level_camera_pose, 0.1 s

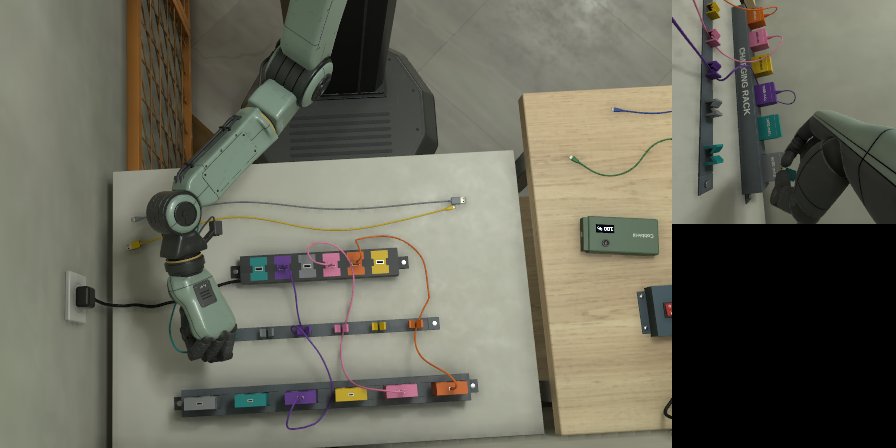R -233 1314 36, -31 71 -63, 69 -29 -66, 1, tips 22 40 130, 25 67 131, 8 54 77, -13 51 68. Base. Camera 2269, 0 98 20, 100 0 0
R442828259469571437569471434001t500500500i500500500m500500500r500500500 B500500500

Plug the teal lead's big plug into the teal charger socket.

R440829259468576443557467425000t500506497i501494497m500500499
